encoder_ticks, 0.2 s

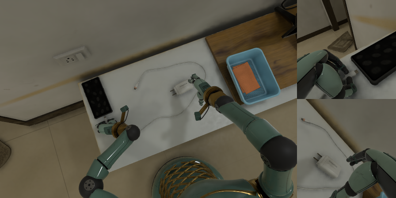R joints 153 -8 4 115 11 0 -2, 439 -136 98, 0 0 -100, 100 0 0, 81, tips 13 -10 103, 18 89 104, 3 90 105. L joints 82 39 78 99 42 98 -18, 473 237 -2, 46 -1 -89, -4 -100 -1, 3, tips 15 -27 90, 15 -47 91, 6 -38 53. Torso joints 231. Camera 306 102 917, 20 -7 -98, -36 -93 -1
3789,1956,2091,3359,2177,2043,2021,81,13,-10,103,18,89,104,3,90,105,2986,2489,2937,3179,2525,3164,1844,3,15,-27,90,15,-47,91,6,-38,53,231

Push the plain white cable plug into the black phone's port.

3790,1955,2091,3359,2178,2043,2021,81,13,-10,103,18,89,104,3,90,105,2987,2490,2934,3168,2521,3150,1832,0,15,-32,88,17,-42,88,6,-38,53,231
